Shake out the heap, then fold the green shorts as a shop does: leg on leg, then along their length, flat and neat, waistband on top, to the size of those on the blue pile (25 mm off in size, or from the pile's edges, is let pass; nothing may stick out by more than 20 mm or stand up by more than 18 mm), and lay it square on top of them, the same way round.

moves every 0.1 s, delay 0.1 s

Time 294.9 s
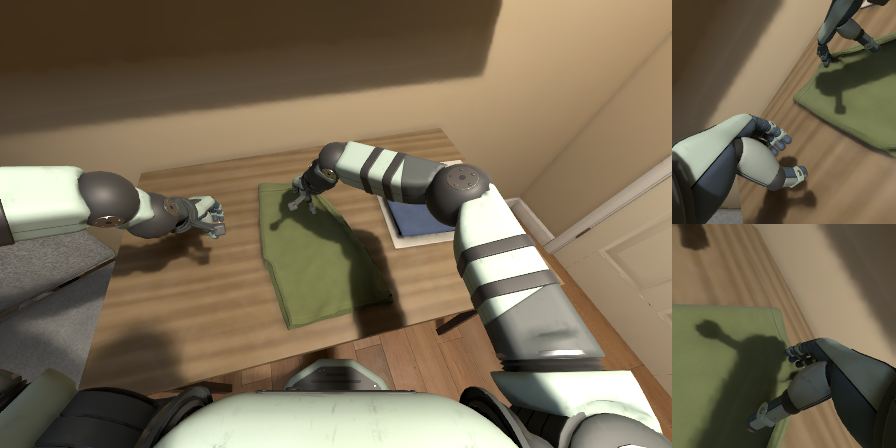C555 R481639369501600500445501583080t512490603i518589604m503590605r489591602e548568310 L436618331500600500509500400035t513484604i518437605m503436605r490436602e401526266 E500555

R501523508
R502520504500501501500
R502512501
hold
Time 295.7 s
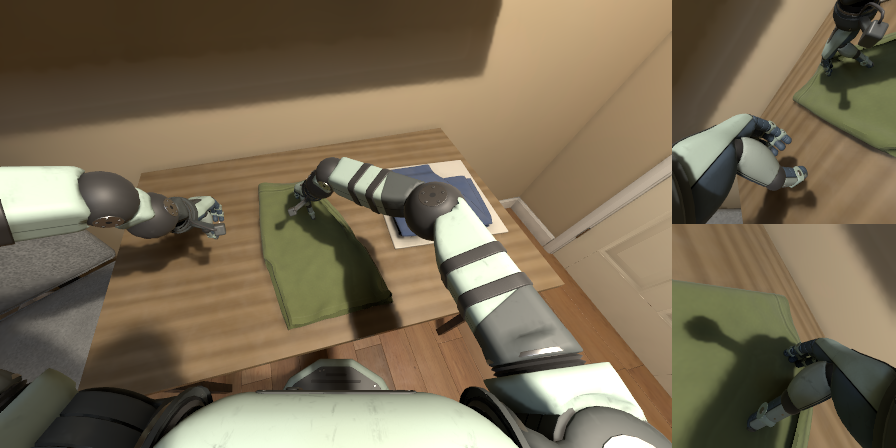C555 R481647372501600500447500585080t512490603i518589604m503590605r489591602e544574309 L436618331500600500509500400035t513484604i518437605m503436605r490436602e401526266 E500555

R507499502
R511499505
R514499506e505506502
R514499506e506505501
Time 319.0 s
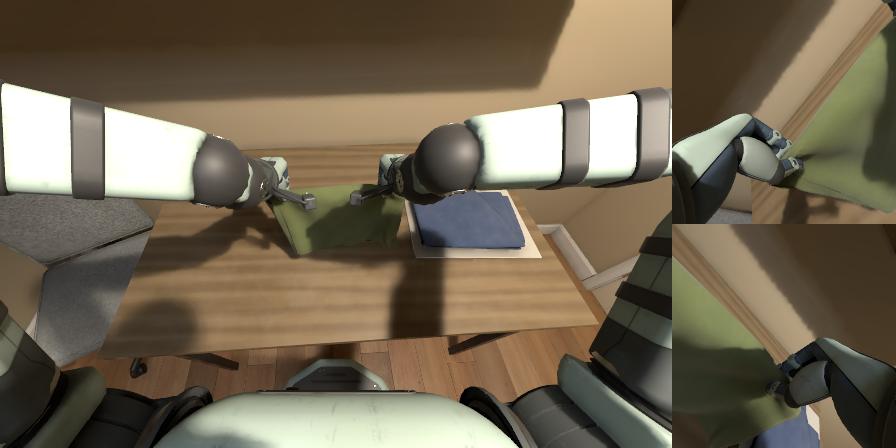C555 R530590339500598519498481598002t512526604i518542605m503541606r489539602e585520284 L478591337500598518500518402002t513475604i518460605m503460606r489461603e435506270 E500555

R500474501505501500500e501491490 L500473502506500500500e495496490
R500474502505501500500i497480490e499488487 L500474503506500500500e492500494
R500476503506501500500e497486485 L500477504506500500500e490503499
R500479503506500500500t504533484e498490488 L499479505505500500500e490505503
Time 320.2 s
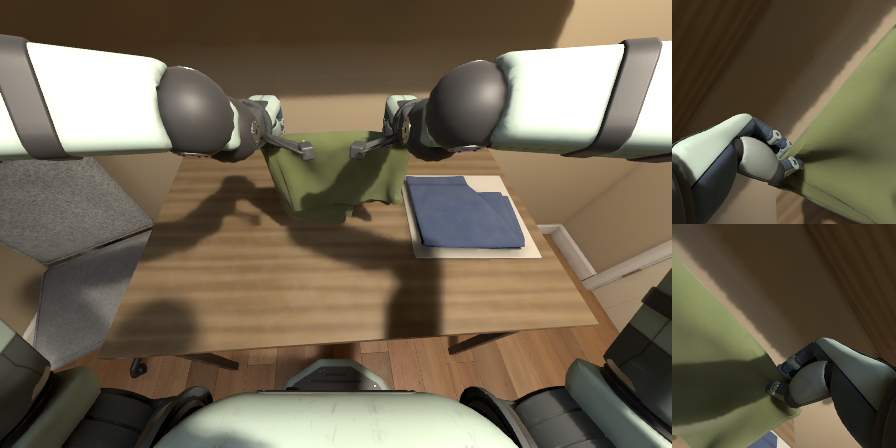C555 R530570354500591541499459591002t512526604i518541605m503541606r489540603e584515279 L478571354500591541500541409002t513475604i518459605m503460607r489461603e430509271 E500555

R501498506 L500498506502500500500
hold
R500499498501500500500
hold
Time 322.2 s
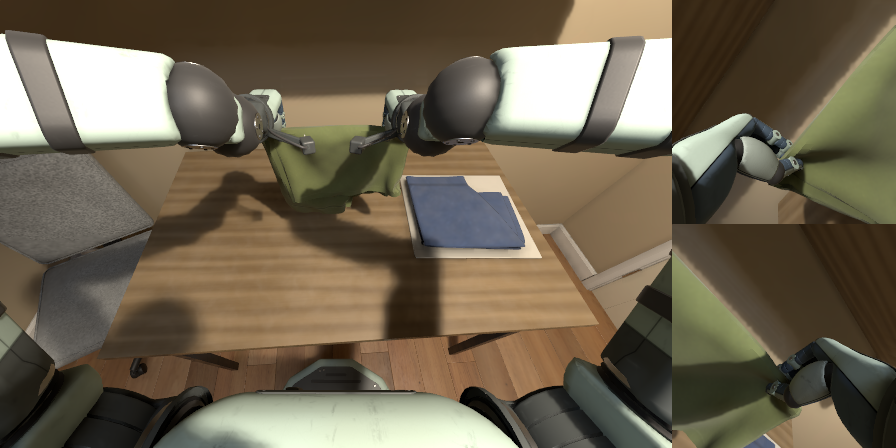C555 R530570356500590543499457590002t512526604i518541605m503541606r489540603e583515280 L478571356500591542500542409002t513475604i518459605m503460607r489461603e431509272 E500555

hold
B500496500
B500489500
R502499499 B500479500
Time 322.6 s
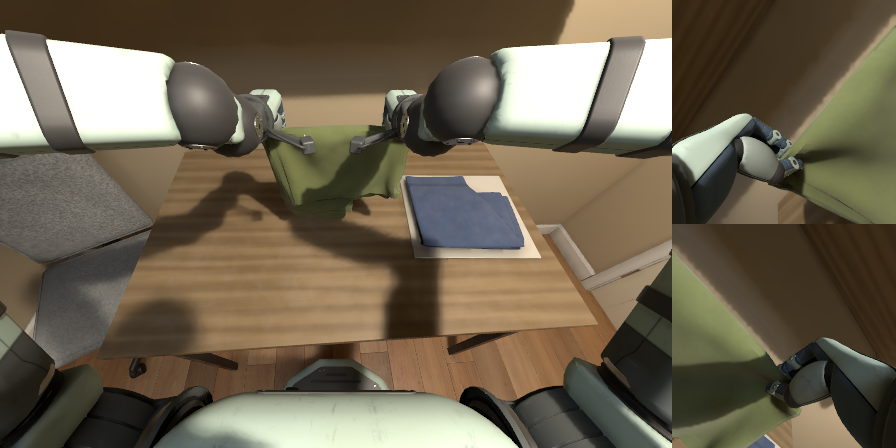C555 R530570356501590543499457590002t512526604i518541605m503541606r489540603e584515280 L478571356500591542500542409002t513475604i518459605m503460607r489461603e432509272 E500555

L504498499 B500470500
B500461500
B501454500
B501448500
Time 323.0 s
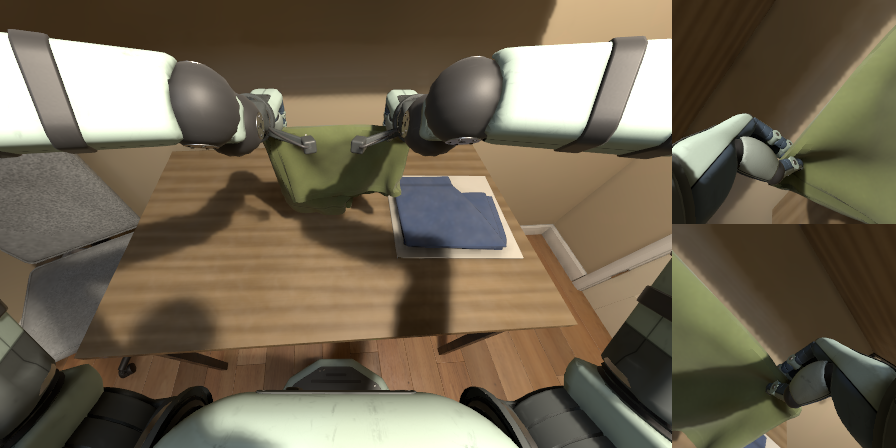C555 R530570356500590543499457590002t512526604i518541605m503541606r489540603e584515280 L478571356500591542500542409002t513475604i518459605m503460607r489461603e432509272 E500555

B500443500
B500439500
B501437500
B501435500
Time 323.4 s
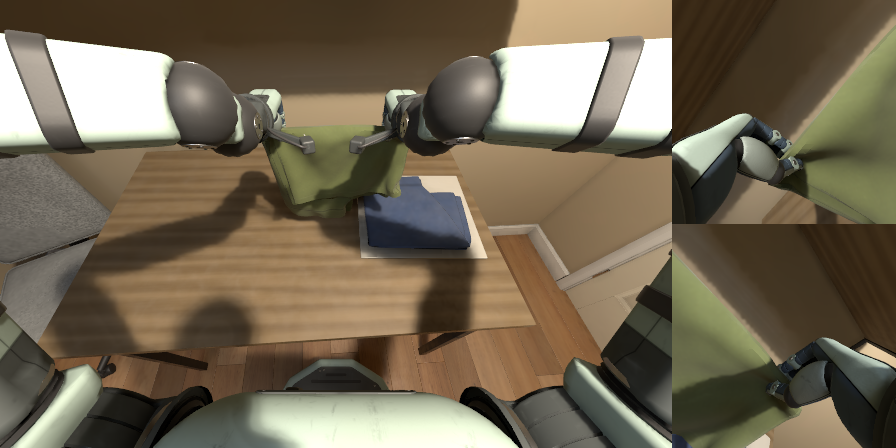C555 R530570356500590543499457590002t512526604i518541605m503541606r489540603e583515280 L478571356500591542500542409002t513475604i518459605m503460607r489461603e431509272 E500555

B500435500
B500438500
B501441500
B501446500
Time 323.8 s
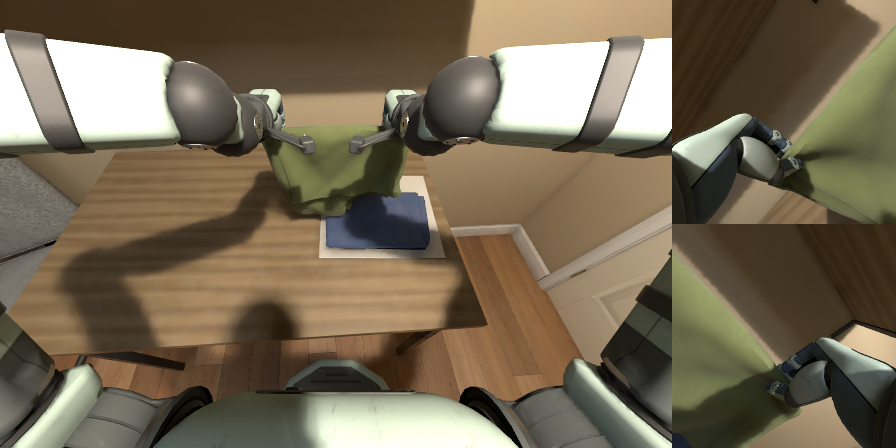C555 R529570356500590543499457590002t512526604i518541605m503541606r489540603e582515280 L477571356500591542500542409002t513475604i518459605m503460607r489461603e430509272 E500555

B500451500
B500458500
B500466500
B500475500
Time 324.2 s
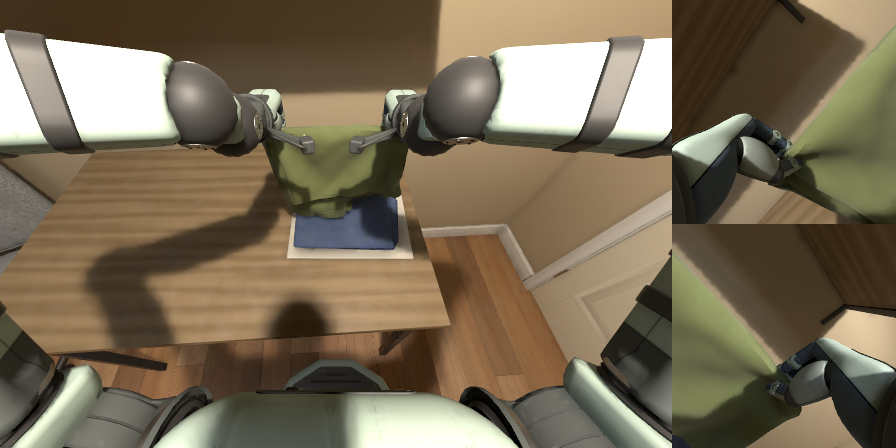C555 R529570356500590543499457590002t512526604i518541605m503541606r489540603e582515280 L477571356500591542500542409002t513475604i518459605m503460607r489461603e429509272 E500555

B500484500
hold
hold
hold
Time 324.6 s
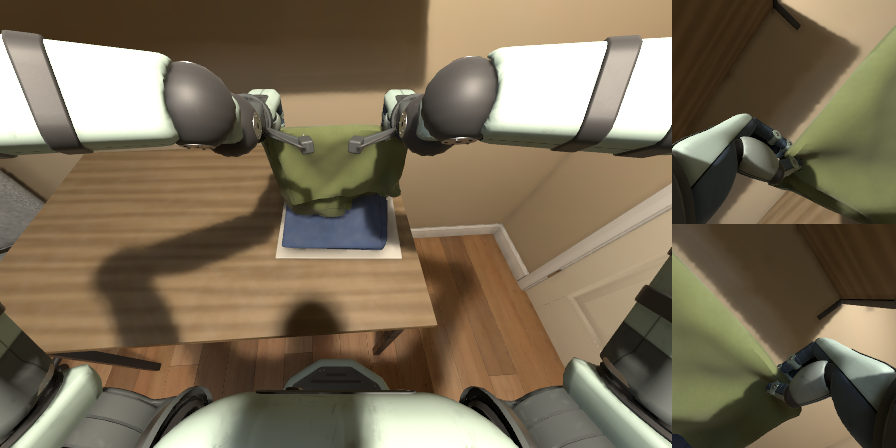C555 R529570356500590543499457590002t512526604i518541605m503541606r489540603e582515280 L477571356500591542500542409002t513475604i518459605m503460607r489461603e430509272 E500555

hold
hold
hold
hold
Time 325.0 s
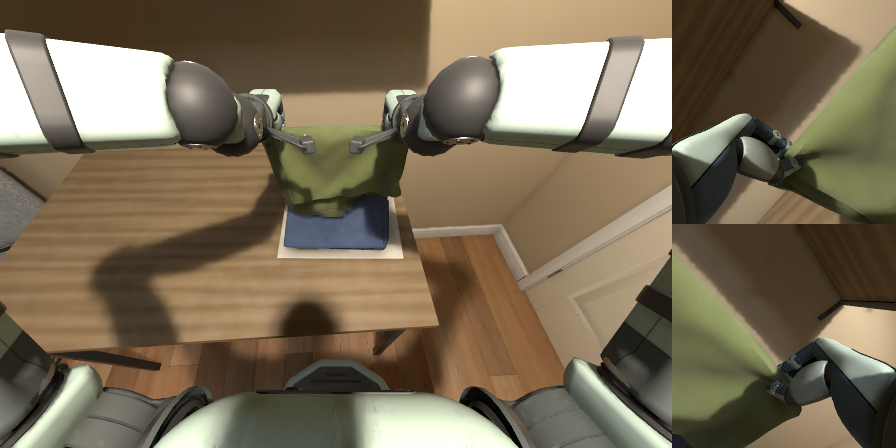C555 R530570356500590543499457590002t512526604i518541605m503541606r489540603e583515280 L478571356500591542500542409002t513475604i518459605m503460607r489461603e430509272 E500555

hold
hold
hold
R500499499 L500499499
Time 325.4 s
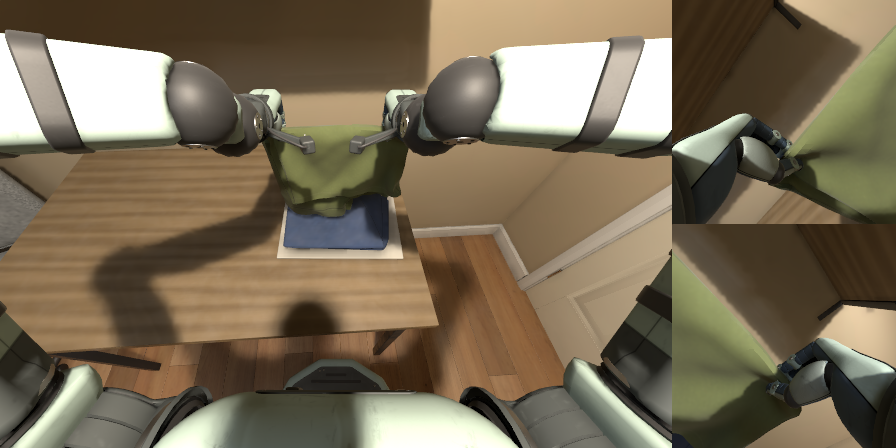C555 R530570356500590543499457590002t512526604i518541605m503541606r489540603e583515280 L478571356500591542500542409002t513475604i518459605m503460607r489461603e431509272 E500555

R500499502 L500499502
R500499506 L500499506
R500500511501500500500 L500499511501500500500
R501500514 L500499514
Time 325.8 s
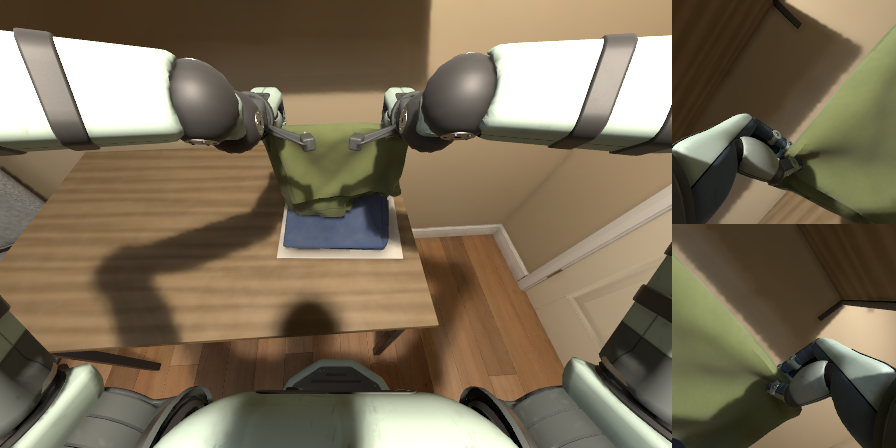C555 R529570359500590543499457590002t512526604i518541605m503541606r489540603e582516281 L478571359500590543500543410002t513475604i518459605m503460607r489461603e431510274 E500555

R500499516501500500500 L499499516501500500500
R500499515501500500500 L499499516
R500499514 L499499515502500500500
R500498515502500500500 L500499514
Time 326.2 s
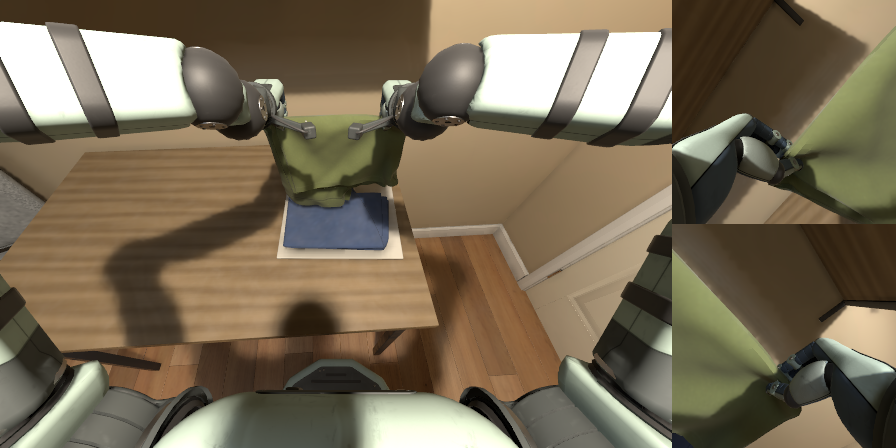C555 R529570366500590544499456590002t512526604i518541605m503541606r489540603e581518284 L477571366500590544500544410002t513475604i518459605m503460607r489461603e432512277 E500555

R500499515 L500498515
R501499515 L499498515501500500500
R500499515501500500500 L499498515
R500499515 L499499515501500500500
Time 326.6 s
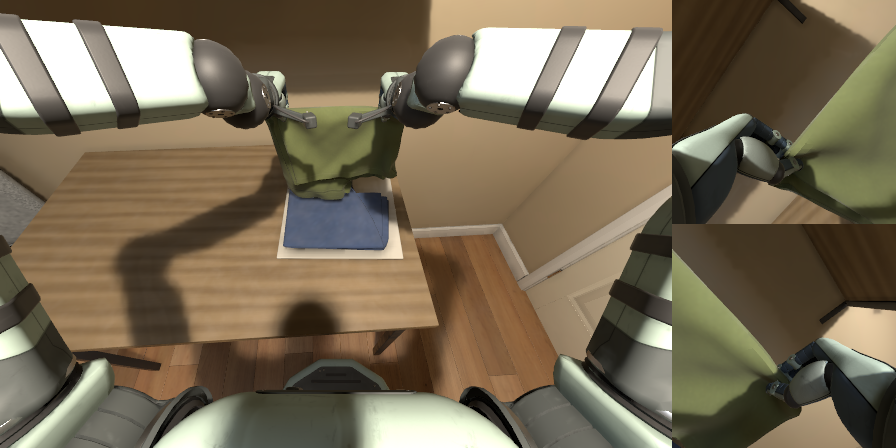C555 R529570374500589545499455589002t512526604i518541605m503541606r489540603e579520287 L477571374500589545500545411002t513475604i518459605m503460607r489461603e434514281 E500555

R500499515502500500500 L499499515
R500499515 L500499515502500500500
R501499515 L500498515
R500498515 L499498515
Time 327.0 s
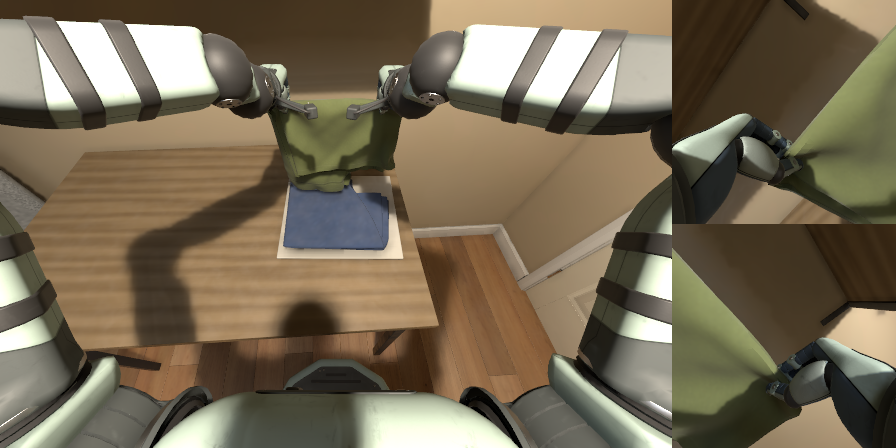C555 R529570381500589546499454589002t512526604i518541605m503541606r489540603e577522290 L477571381500589546500546411002t513475604i518459605m503460607r489461603e436516284 E500555

R500499515501500500500 L499499514501500500500
R500499514502500500500 L499499514
R501499515 L499499515502500499500
R501499515 L500498515
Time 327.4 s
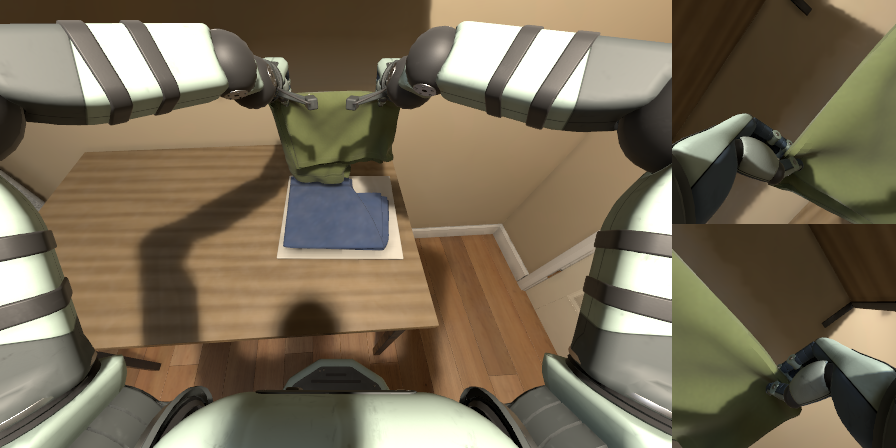C555 R529570389500588547499453588002t512526604i518541605m503541606r489540603e574524293 L477571388500588548500548412002t513475604i518459605m503460607r489461603e439519288 E500555

R500499515501500500500e494511510 L500498515
R500499515502500500500 L499498515
R500498514 L499499515501500500500
R500498514 L499499514502500500500
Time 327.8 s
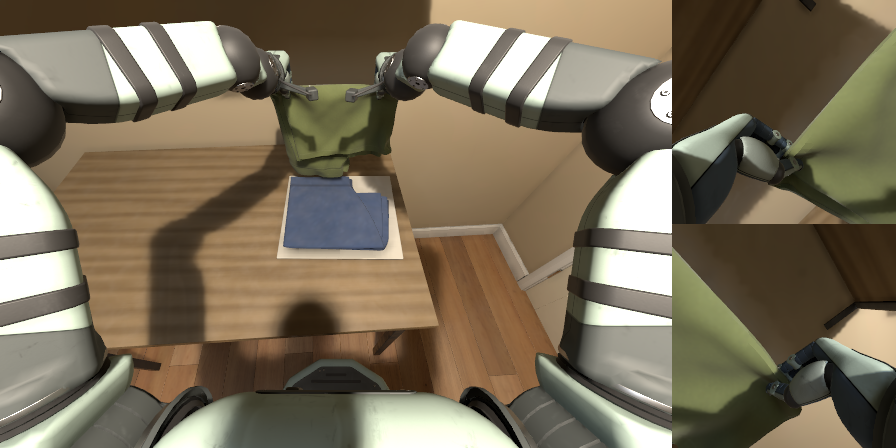C555 R529570396500587548499452587002t512526604i518541605m503541606r489540603e571528296 L477571396500588548500548412002t513475604i518459605m503460607r489461603e442522292 E500555

R500499515501500500500 L499498514
R501499514502500500500 L499498514501499500500
R500499511 L500499512
R501499507 L500499507501500500500
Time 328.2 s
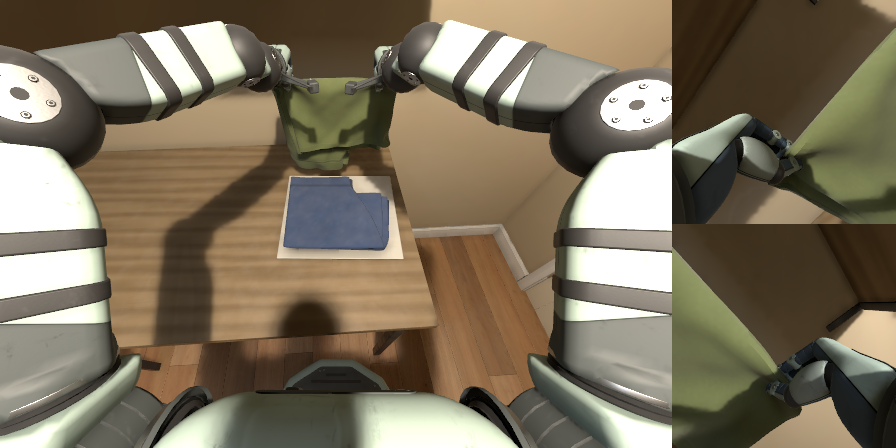C555 R529570403500587550499450587002t512526604i518541605m503541606r489540603e567531298 L477571402500587549501549413002t513475604i518459605m503460607r489461603e445526295 E500555

R501498503 L499498503
L499498499
hold
hold
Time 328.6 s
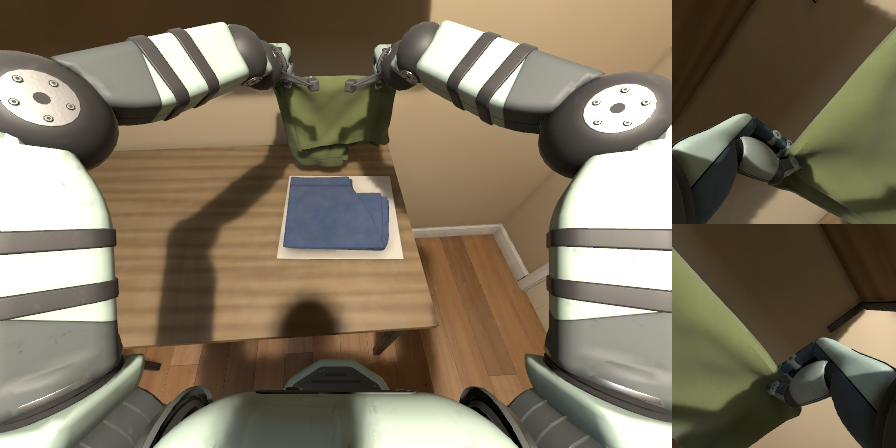C555 R529570404500587550499450587002t512526604i518541605m503541606r489540603e566532299 L477571404500587550501550413002t513475604i518459605m503460607r489461603e446527295 E500555

hold
hold
hold
hold
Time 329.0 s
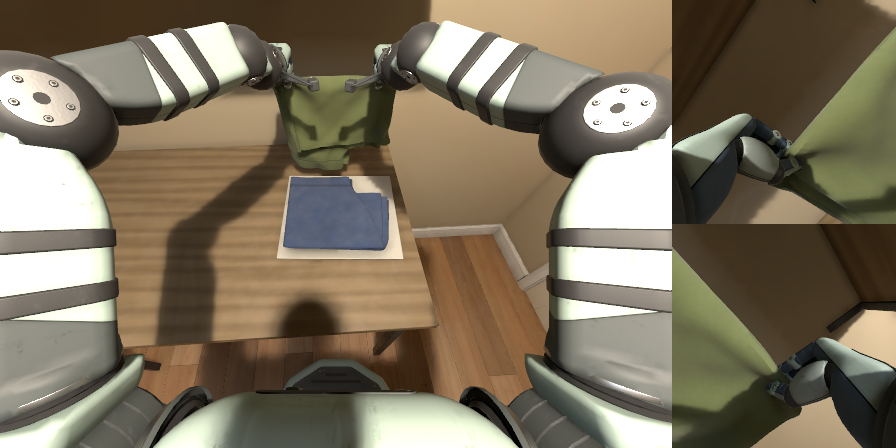C555 R529570404500587550499450587002t512526604i518541605m503541606r489540603e566532299 L477571404500587550501550413002t513475604i518459605m503460607r489461603e446527295 E500555

hold
hold
hold
hold
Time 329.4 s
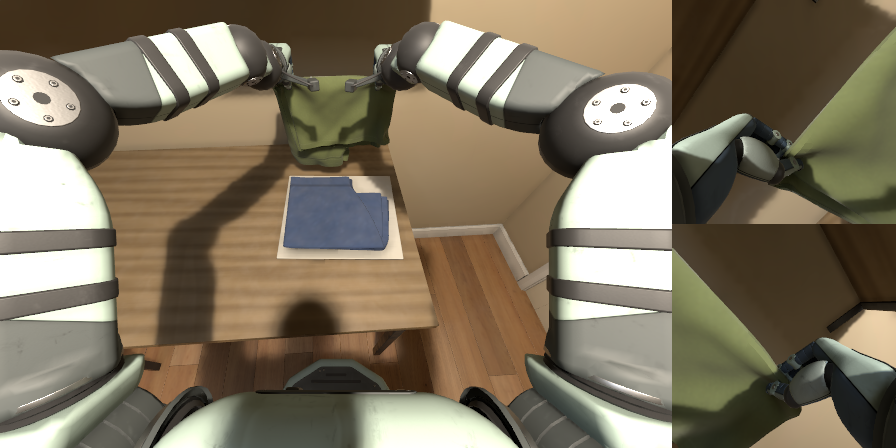C555 R529570404500587550499450587002t512526604i518541605m503541606r489540603e566532299 L477571404500587550501550413002t513475604i518459605m503460607r489461603e446527295 E500555

hold
hold
hold
hold
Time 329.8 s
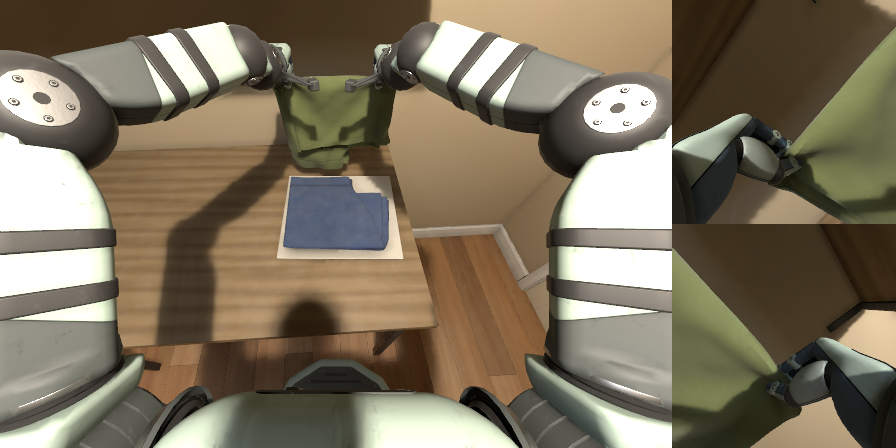C555 R529570404500587550499450587002t512526604i518541605m503541606r489540603e566532299 L477571404500587550501550413002t513475604i518459605m503460607r489461603e446527295 E500555

hold
hold
hold
hold
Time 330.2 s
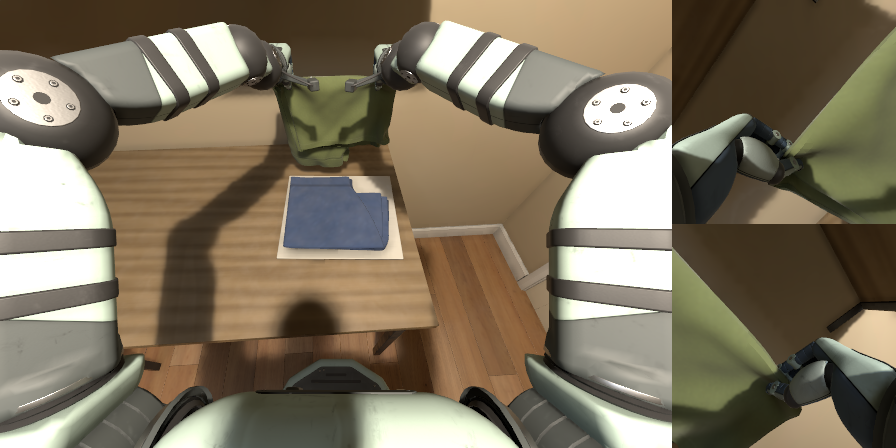C555 R529570404500587550499450587002t512526604i518541605m503541606r489540603e566532299 L477571404500587550501550413002t513475604i518459605m503460607r489461603e446527295 E500555

R500502498 L500502498
R500506498 L500506498
R501511497 L499511498
R501513497 L499513497
